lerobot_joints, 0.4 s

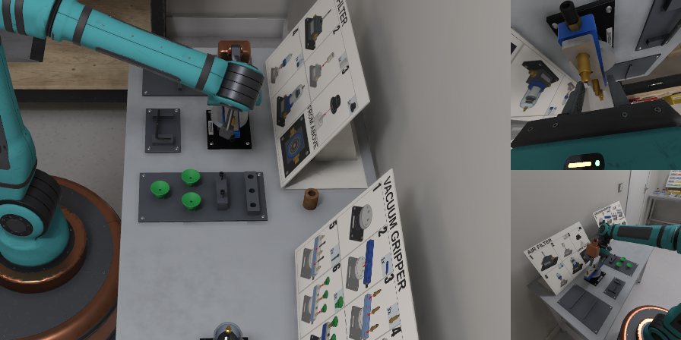R joints 16 -9 115 40 86 -110, 543 9 102, 3 65 -76, -100 5 1, 42. Camera 343 -1339 1370, 13 66 -74, 99 -12 7
{"j1.pos": 16.1, "j2.pos": -8.8, "j3.pos": 115.2, "j4.pos": 39.7, "j5.pos": 85.9, "j6.pos": -110.3, "grip.pos": 38}

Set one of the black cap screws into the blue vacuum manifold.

{"j1.pos": 16.9, "j2.pos": -10.4, "j3.pos": 111.9, "j4.pos": 38.3, "j5.pos": 87.2, "j6.pos": -104.5, "grip.pos": 36}
